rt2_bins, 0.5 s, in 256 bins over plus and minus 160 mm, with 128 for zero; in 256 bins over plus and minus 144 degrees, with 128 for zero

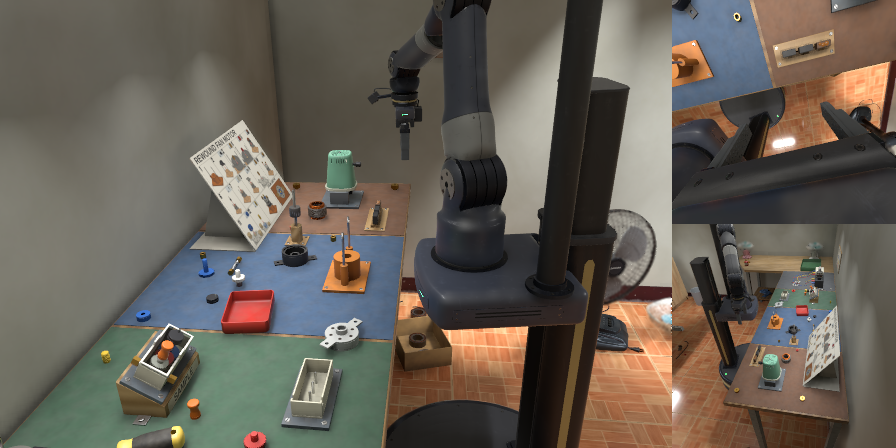R 153 -366 243, -1 0 -100, -11 -99 0, 102. Base. Camera 344 1082 668, 0 -92 -40, -100 2 -5

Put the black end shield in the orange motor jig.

0 204 165 88 128 128 120 19 128 128 128
